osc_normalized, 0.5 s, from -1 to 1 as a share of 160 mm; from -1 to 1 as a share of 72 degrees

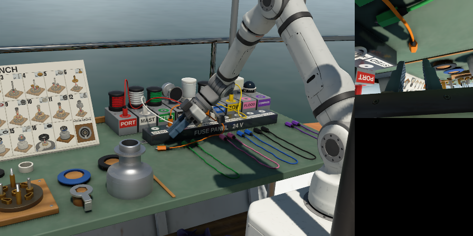R 622 152 916, 21 67 -71, -95 31 1, 28. Camera -517 771 1429, 82 -46 -34, -48 -88 3

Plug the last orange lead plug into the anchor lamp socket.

[0.023, 0.072, -0.090, 0.001, 0.000, -0.007, 0.48]
